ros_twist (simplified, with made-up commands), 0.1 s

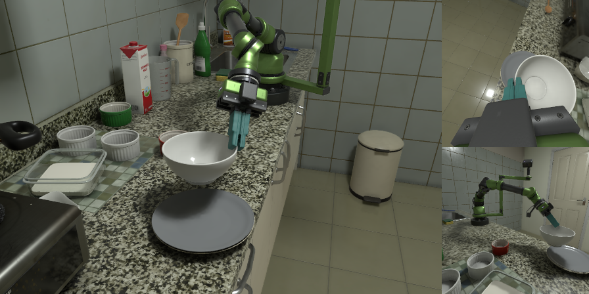R 584 409 148, 57 43 -70, 78 -55 30, 5. Camera 1073 879 476, -62 -65 -45, -73 69 0

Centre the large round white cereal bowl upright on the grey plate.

twist: {linear: {x: 0.064, y: 0.097, z: -0.073}, angular: {x: -0.01, y: -0.01, z: 0.52}}
gripper: {position: 0.000}
